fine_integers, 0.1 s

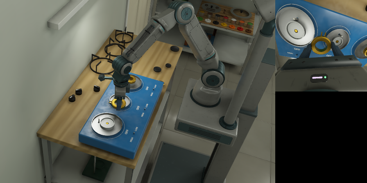R 453 288 135, -1 -1 -100, 34 -94 0, 67. Base. Camera 142 1412 1246, 15 -74 -66, -95 -29 11
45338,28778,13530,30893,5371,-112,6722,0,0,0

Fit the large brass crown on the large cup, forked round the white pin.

46341,35020,13578,31045,4578,31,5718,-1,0,0
